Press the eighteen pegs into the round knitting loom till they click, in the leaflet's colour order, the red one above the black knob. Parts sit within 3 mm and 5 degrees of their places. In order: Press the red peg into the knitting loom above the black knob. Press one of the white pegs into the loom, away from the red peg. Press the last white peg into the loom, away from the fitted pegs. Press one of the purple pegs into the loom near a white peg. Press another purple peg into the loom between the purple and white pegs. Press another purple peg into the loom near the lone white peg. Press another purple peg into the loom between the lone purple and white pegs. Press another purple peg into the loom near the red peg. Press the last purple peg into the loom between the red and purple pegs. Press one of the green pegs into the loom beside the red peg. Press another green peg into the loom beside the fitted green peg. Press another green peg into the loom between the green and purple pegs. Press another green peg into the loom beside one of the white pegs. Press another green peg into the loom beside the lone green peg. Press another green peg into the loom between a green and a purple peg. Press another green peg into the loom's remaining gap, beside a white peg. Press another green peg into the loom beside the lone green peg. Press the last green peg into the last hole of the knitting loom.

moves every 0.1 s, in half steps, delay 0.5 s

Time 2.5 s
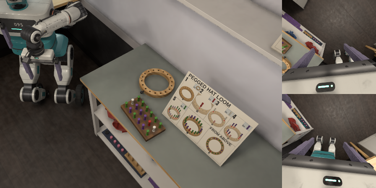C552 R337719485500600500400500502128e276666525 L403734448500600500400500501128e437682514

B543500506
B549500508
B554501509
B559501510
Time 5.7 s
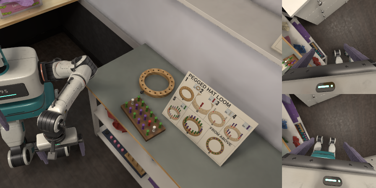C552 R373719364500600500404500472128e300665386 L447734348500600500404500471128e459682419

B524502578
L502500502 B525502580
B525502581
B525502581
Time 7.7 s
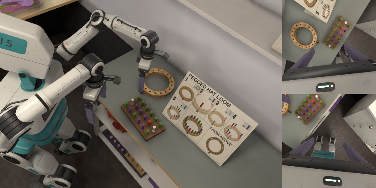C552 R473719396500600500476500403128e419666345 L524734453500600500476500403128e468682499

hold
L500500500
hold
hold
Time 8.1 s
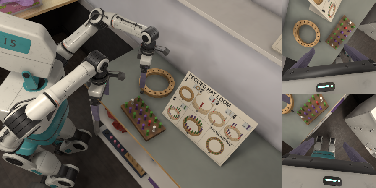C552 R476719399500600500480500402128e425666346 L524734458500600500481500402128e466682503

hold
L500504500
L500520500e507514511
L498546502502502498500e515530524
L498566502502502496500e520546537
L498574500501502492500e520560547
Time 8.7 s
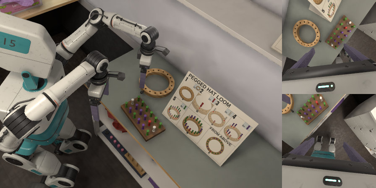C552 R476719399500600500480500402128e425666346 L524734458500600500480500402128e466682502

L498570500497502488500e518566553
L500556498494500483500e510564552
L502538498492498483500e503556545
L502524498494498485500e500542532
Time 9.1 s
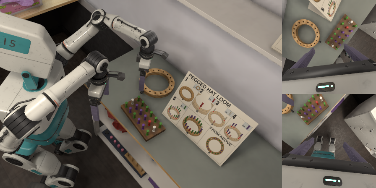C552 R476719399500600500480500402128e425666346 L524741458501600501480501402128e468685505

L502512500e500522518
L502504500498500498500
L500500500
hold
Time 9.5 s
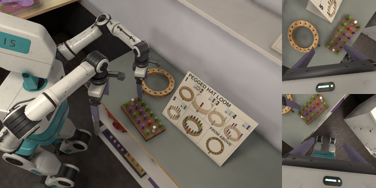C552 R476719399500600500480500402128e425665346 L524755457512599499479501402128e471699516

hold
L507508477500502500460
L514518451500506500460
L523526428502510500460
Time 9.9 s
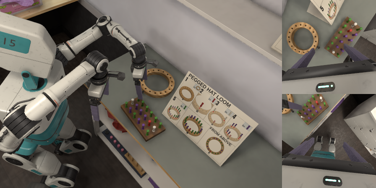C552 R476719399500600500480500402128e425665346 L524757457517598496480500402128e471705521

L529530415500512500500
L528534407500512500460
L527538409498512498460e530510421
L527540415498512498460e523512426
L523538426498512500468
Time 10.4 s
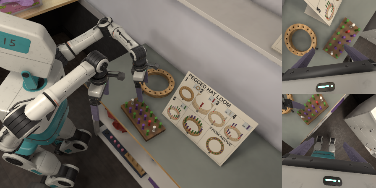C552 R476719399500600500480500402128e425665346 L526759452517598496478500402128e474705517

L517534446500508500500
L510528467500506498500
L506516485
hold
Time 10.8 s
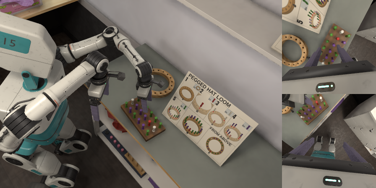C552 R476719399500600500480500402128e425665346 L532766433516599495469500405058e481707499

hold
hold
hold
L500520500
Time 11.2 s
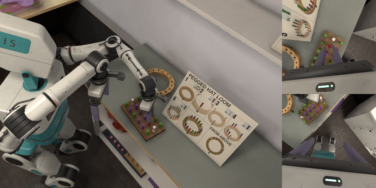C552 R476719399500600500480500402128e425665346 L536774420515599494463501407026e485711487

L500540500
L500544500
L500534500
L500518500
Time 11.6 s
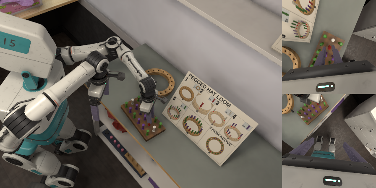C552 R476719399500600500480500402128e425665346 L536775420516599494462500407026e485711487

L500506500
hold
L500500500500500500473
hold
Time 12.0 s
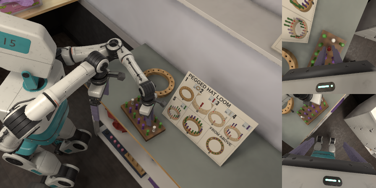C552 R476719399500600500480500402128e425665346 L536782420516599494462500407026e486714487

hold
hold
hold
hold
hold
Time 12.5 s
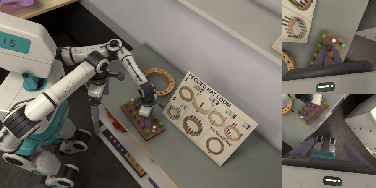C552 R476719399500600500480500402128e425665346 L536784420516599494462500407026e486716488

hold
L500484500
L500462500e494478499
L500436500e493466493
L500420504e488462499
L497424526500494500500
L497440554500486500500
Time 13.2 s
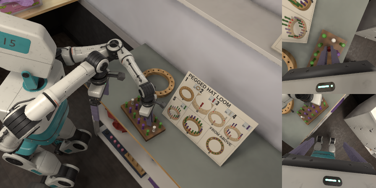C552 R476719399500600500480500402128e425665346 L536784420516599494462500407014e486716488

L496458578500484500500
L495474592500484502500
L494484596500482502500e477492574
L494492598500482502500e473496573
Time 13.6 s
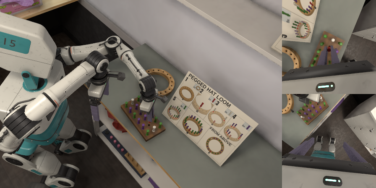C552 R476719399500600500480500402128e425666346 L536771420516599494462500407014e484709487

L494498600502482500500e471504573
L494506600502482500500e469510571
L494508600502482500500e468512567
L494512598500482502500e466516562
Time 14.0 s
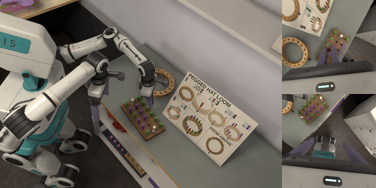C552 R476719399500600500480500402128e425666346 L535761436517598495473500404014e481705500

L495516590500484502500e467518554
L494520580502486500500e470516545
L497520560502488500500
L497518540500492500500
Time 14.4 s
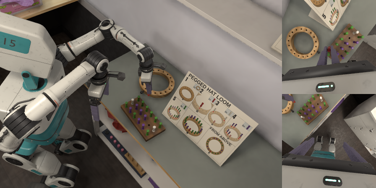C552 R476719399500600500480500402128e425665346 L534760458518598497487500401014e474706516

L500512520
hold
L500500500502500500500
hold
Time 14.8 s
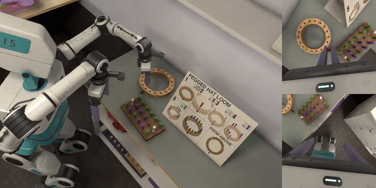C552 R476719399500600500480500402128e425666346 L532764478517598500499500400014e467710529

L500504498
L500526498
L500550500502500500500
L502554500
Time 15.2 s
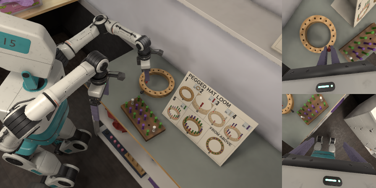C552 R476719399500600500480500402128e425666346 L532766484517598500503499400014e464712532

L500544500
L500532500
L500524500
L500522502
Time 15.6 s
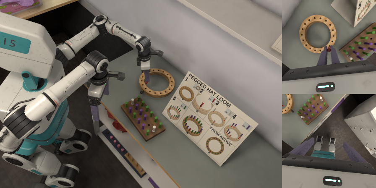C552 R476719399500600500480500402128e425666346 L532768483517599501503500400014e465712532

L498522502
L498526502
L498526502
L498524502502500502500
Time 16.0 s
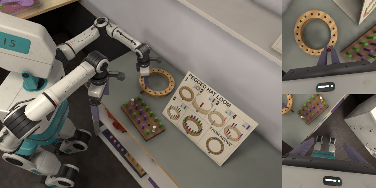C552 R476719399500600500480500402128e425666346 L532778483517599502503501400014e465716533

hold
hold
L498504502
L498496500e500488496
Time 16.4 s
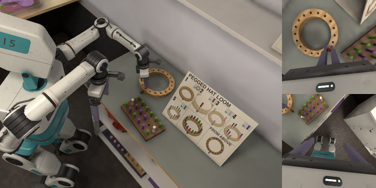C552 R476719399500600500480500402128e425665346 L532782483518598501503501400014e465717534

L498494500e500488496
hold
hold
L502500500
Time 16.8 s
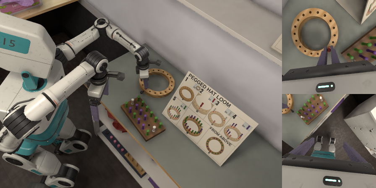C552 R476719399500600500480500402128e425666346 L532783483518598502503501400014e465718533

L502504500500500500510
L500504500500500500508
hold
hold
L500500500
